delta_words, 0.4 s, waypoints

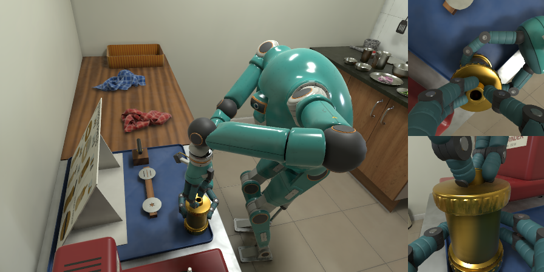R 21 679 519, -8 15 -99, -100 -2 7, 57, tips 0 -39 145, 12 35 146, -12 35 146. L 19 606 517, -1 100 -1, 59 2 81, 11, tips 0 17 145, 12 -5 147, -12 -16 146. Camera 737, 4 59 80, 100 -7 0

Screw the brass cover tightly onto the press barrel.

R left 1 down 1 tipaway 0 close 14t500526494i500478495m500479495 L right 3 up 1 away 1 tipaway 1 cw 50 close 11t500479490i500509496m500527486
